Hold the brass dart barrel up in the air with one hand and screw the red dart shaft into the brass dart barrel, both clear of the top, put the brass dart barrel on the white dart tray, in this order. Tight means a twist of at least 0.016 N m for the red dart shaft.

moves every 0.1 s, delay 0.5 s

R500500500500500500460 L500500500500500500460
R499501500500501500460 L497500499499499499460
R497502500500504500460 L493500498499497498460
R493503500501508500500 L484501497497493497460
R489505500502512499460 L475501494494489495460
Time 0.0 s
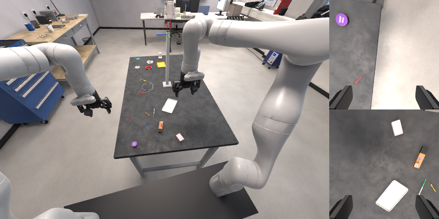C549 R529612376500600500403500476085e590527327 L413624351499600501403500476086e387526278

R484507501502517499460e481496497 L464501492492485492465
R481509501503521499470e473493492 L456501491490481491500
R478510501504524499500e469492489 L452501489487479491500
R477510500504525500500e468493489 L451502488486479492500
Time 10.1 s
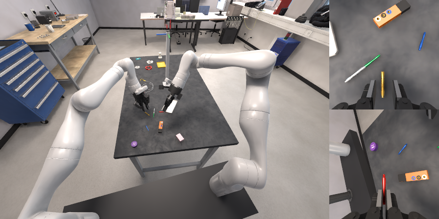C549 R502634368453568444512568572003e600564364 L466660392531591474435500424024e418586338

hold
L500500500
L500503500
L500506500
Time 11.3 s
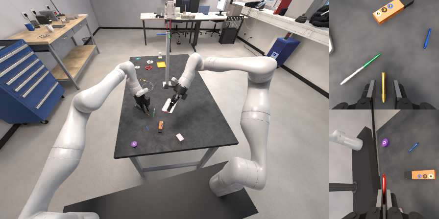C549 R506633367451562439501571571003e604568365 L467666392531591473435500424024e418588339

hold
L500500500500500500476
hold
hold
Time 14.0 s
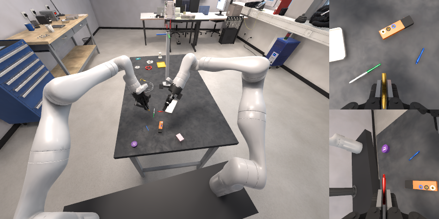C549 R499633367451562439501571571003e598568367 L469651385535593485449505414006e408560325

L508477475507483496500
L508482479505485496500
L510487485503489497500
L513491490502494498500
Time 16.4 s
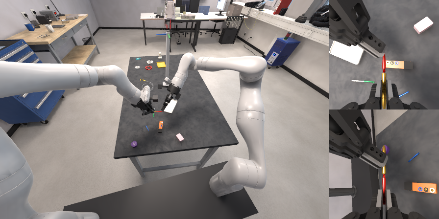C549 R497633368452562439501571571003e596569368 L482632364541588522499525403006e408527289

R499500500496500501500 L500500499503500500500
R499501500492500500500 L500500499506500500500
R499501501489500500500 L500500499509500500500
R499501501487500500500 L500500499510500500500
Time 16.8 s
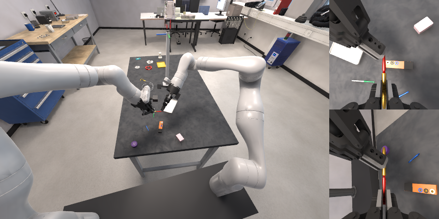C549 R496633368452562439501571571003e595569368 L482632364541588522499525403006e408527289

R500501501487500501500 L501500499510500499500
R499502500487500501500 L500501499510500499500
R499502500488500500500 L500501499509500500500
R500501500490500500500 L500500499507500500500
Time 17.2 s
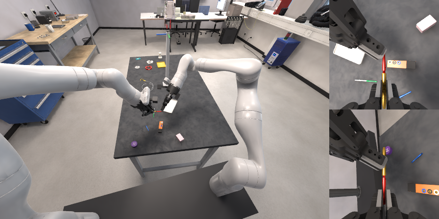C549 R496633368452555432501578563003e593575372 L481632364541586530499533406006e408525285

hold
R501500500
R502500500500500500500
hold
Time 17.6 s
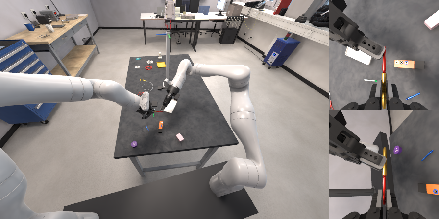C549 R496634368451542424500588548003e591583376 L481633364542581541499546411006e409523281

hold
hold
R501500500500500500510
L499500500
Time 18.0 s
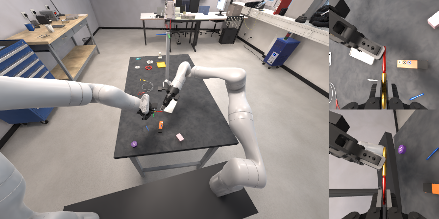C549 R496634368451537421500591542003e590587377 L482632364542579545499550413006e409522278

hold
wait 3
R500500500
hold
hold
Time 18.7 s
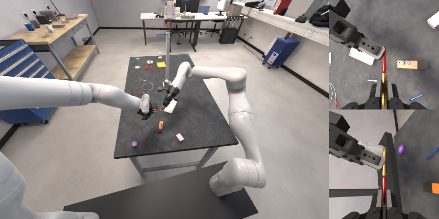C549 R496634368451537421500591542003e590588377 L482633364542579545499550413006e409522279

R500500500500502501500e510502499
R501500499500506503500
R502501500501510504500
R501500499501513506500
R501499498502515507500
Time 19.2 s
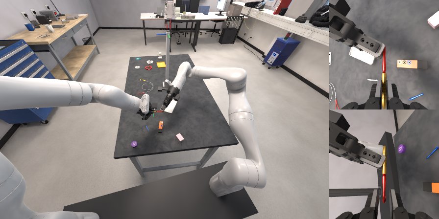C549 R497634368451537421500591542016e590588377 L481633364542579545499550413006e409522279

R502500499503517508500e548492479
R502499498503518509500e545486475
R503501498504519509500e540484473
R502501498505519509500e538488473
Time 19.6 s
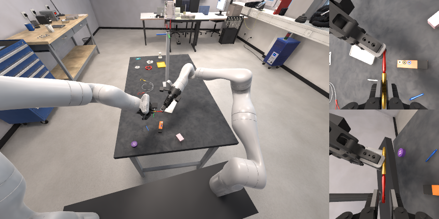C549 R497634368441535427501590543016e602587374 L481633364542579545499550413006e409522278

R502501499506519510500e537496475
R501501499507517510500
R502502499507516509500
R501501498509515509500
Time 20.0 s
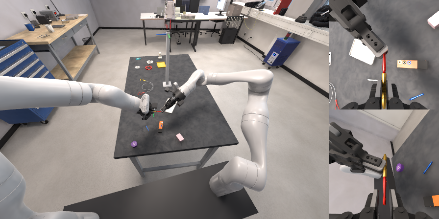C549 R497634367424530443500589546016e617584368 L482633364542579545499549413006e409522279

R501501498511514509500
R501501498512513510500
R501501498515512510500
R501500499519510509500
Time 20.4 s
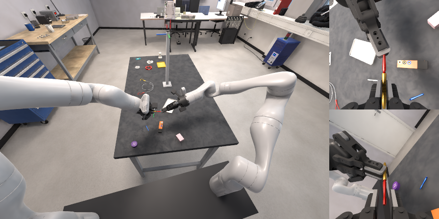C549 R497635366407520470501584555016e637586356 L482633364542579545499550413006e409522279

R501499499521507506500
R501500500525504504500
R500500500534501502500
R500500501542500499500
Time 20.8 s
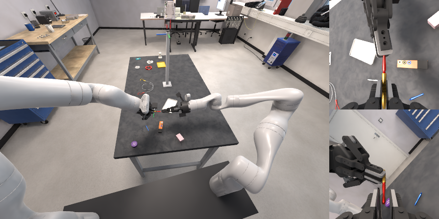C549 R497635365401509492501573568016e651611349 L482633364542579545499550413006e409522279

R500500500544500498500
R500500499540499499500
R500501500524499499500
hold
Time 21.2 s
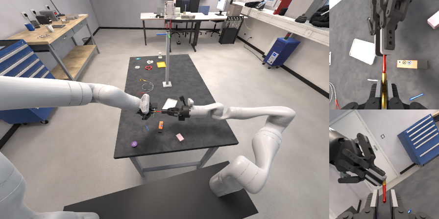C549 R498635365400501502502550587016e654627346 L481633364542579545499550413006e409522279

R499500499500500500500
hold
R500500500
R500500501500500500484
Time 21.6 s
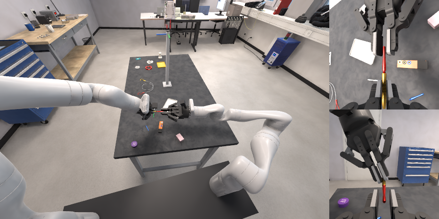C549 R498635365400501502502487599016e654633345 L482633364542579545499550413006e409522279

hold
hold
hold
hold
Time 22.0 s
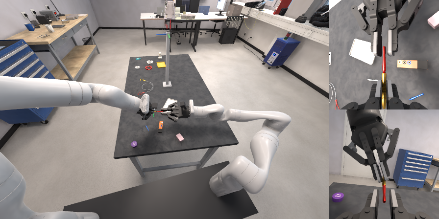C549 R497635365400501502502481598016e654634345 L481633364542579545499550413006e409522279

hold
R501500500495500500500
R501500500477500501500
R500500500460501501500
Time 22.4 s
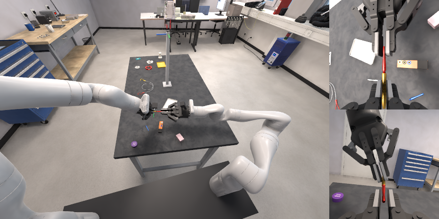C549 R497635365400501502502481598004e654634345 L481633364542579545499550413006e409522279

R500500500453501501500
R500500500452500501500
R500500500453500501500e499483503
R500500500455501501500e499482503
